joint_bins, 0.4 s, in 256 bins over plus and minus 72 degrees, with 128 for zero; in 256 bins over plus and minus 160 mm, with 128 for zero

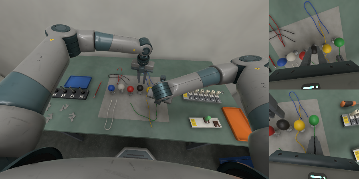R joints 81 28 -108 133 -132 95 128, 493 -128 63, 41 -14 -90, -32 -95 0, 3. L joints 91 13 -102 90 -90 78 67, 604 -12 110, 0 0 -100, -18 -98 0, 24. Torso joints 732. Base. Camera 130 4 646, 60 4 -80, 7 -100 0

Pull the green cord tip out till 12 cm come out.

129 129 126 127 124 125 123 0 127 122 128 121 130 129 127 47 128 128 128 128
